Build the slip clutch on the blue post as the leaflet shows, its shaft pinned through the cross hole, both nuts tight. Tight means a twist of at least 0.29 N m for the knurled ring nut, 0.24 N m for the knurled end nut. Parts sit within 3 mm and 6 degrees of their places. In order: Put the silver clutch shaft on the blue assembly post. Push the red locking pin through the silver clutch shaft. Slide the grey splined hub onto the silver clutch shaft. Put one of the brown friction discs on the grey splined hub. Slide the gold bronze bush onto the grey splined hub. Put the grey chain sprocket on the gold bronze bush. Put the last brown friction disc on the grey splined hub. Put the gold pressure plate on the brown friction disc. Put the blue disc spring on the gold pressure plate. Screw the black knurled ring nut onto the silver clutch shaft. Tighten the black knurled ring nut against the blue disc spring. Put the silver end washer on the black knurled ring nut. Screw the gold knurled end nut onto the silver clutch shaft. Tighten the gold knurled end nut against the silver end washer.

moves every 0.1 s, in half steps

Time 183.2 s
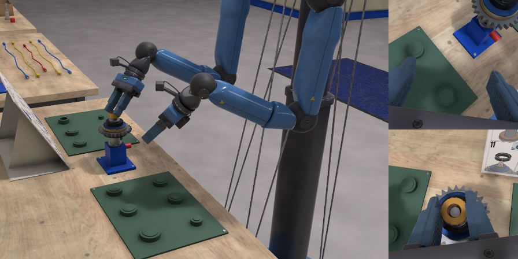C524 R437650616456574450426500567032e531635677 L473653586437575522532500595094e585635586

hold
hold
hold
hold
hold
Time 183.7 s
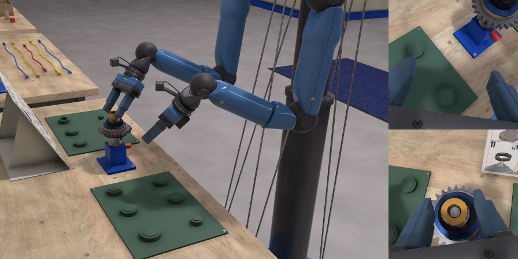C524 R437650616455574450426500567051e531635677 L473653586437575522532500595094e585635586

hold
hold
R515482516 L491480510498500490500
R526468533500502500540 L480462521495502483500
R517472558500508500540 L470446532493504477500
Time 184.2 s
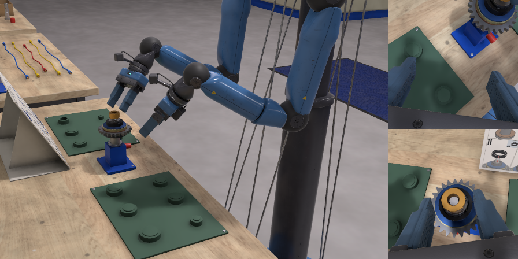C524 R441645621455574451427500568051e533635679 L470648589444580521533499594094e578634585

R500486582500514500540 L462442539491506471500
R483504593502518499540 L452450547489506466500
R469518594501522497540 L444466555488508464500
R462524595501524497528 L439482559487508467500
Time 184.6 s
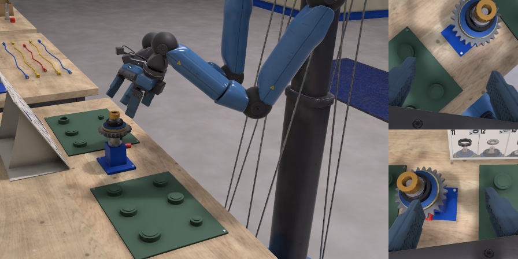C524 R436647642449575458437501578087e538635681 L459638600467593515538498593094e550625587

R464526594502524499500 L438496559487508468460
R468524592502524499500 L438506559486506469460
R471520585502522499500 L440512556484504472460
R476516570502518499500 L447522551486504475500
